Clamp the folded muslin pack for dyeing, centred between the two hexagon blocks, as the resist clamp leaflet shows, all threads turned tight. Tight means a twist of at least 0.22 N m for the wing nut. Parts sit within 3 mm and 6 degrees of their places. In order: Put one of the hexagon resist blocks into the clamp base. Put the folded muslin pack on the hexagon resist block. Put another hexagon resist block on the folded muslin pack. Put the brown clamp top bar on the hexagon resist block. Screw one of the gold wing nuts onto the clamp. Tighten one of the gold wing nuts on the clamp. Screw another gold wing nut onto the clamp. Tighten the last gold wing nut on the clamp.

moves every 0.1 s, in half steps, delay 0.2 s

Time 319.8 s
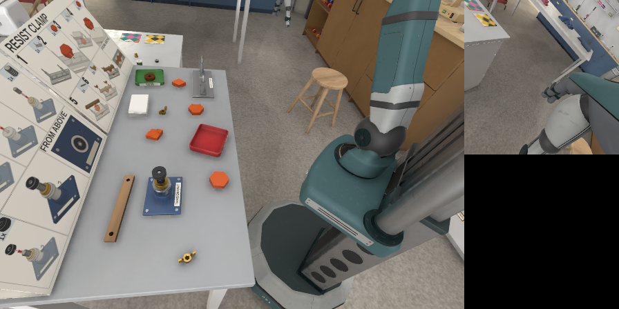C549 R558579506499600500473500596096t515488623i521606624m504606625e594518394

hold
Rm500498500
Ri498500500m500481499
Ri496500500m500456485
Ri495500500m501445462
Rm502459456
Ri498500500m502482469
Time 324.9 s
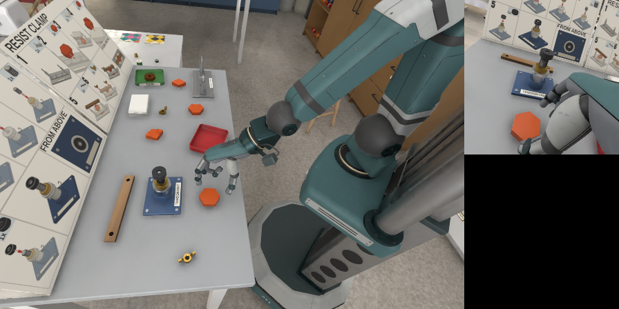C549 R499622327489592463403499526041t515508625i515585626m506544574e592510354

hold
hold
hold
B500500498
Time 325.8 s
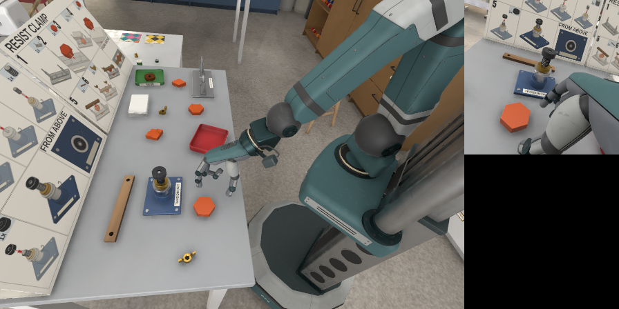C549 R498623332488592463405500530041t515508625i515585626m506544574e592510356

B500500438
B500500447
B500500462
B500500481
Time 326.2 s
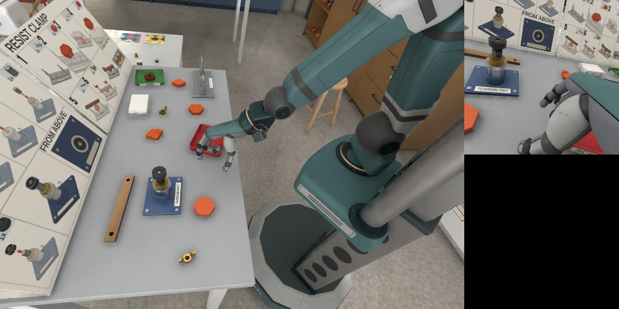C549 R497623354482592466412500547041t515508625i515585626m506544574e594510360

R499500499 B493500496
B479500503
B464500505
B459500505
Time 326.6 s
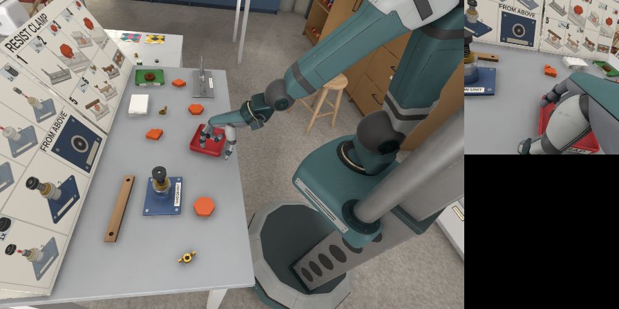C549 R498623358480592467414500551041t515508625i515585626m506544574e596510358

B464500504
B478500503
hold
hold
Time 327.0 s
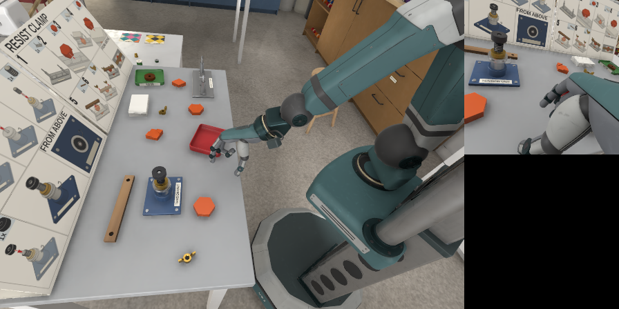C549 R507622344480592467414499550041t515508625i515585626m506544574e604510346

hold
hold
hold
R500500500
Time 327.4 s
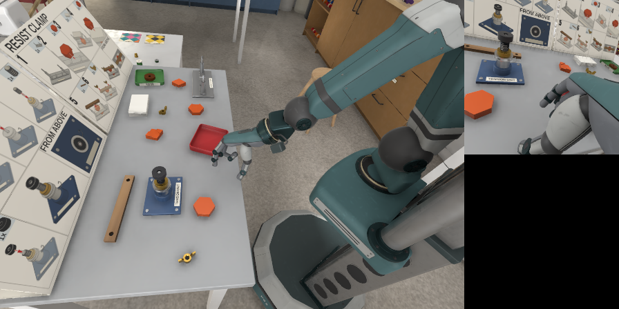C549 R507623343480592467413500550041t515508625i515585626m506544574e604510346

hold
hold
R500502500
R501518499
R503534494
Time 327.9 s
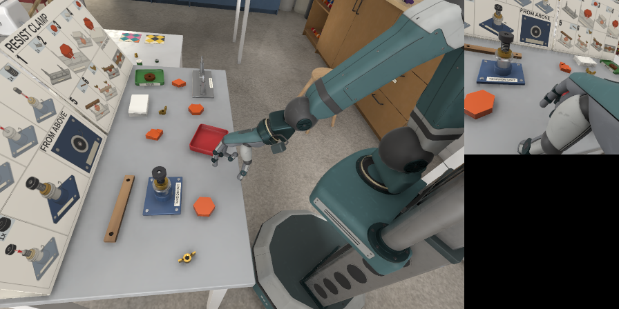C549 R507623343480592467413500550041t515508625i515585626m506544574e603510346

R502526496
hold
R500500500500500500500
hold
